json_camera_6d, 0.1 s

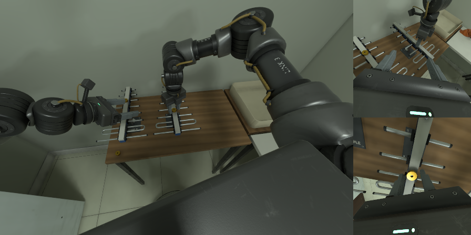R -13 -44 669, 0 60 80, 83 -45 34, 42. L -186 -38 484, 58 -17 79, 73 54 -42, 80. Base. Head -21 53. Camera 683, 0 -60 -80
{"right": {"position": [-0.013, -0.044, 0.669], "rotation": [-0.559, -0.661, 0.502, 0.829, -0.446, 0.336], "gripper": 0.042}, "left": {"position": [-0.186, -0.038, 0.484], "rotation": [0.360, -0.822, -0.441, 0.729, 0.543, -0.417], "gripper": 0.080}, "base": [0.000, 0.000, 0.000], "head": [-0.358, 0.921]}

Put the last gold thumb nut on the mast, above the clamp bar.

{"right": {"position": [-0.014, -0.047, 0.663], "rotation": [-0.559, -0.664, 0.497, 0.829, -0.445, 0.338], "gripper": 0.042}, "left": {"position": [-0.186, -0.038, 0.484], "rotation": [0.360, -0.822, -0.441, 0.730, 0.543, -0.416], "gripper": 0.080}, "base": [0.000, 0.000, 0.000], "head": [-0.357, 0.921]}
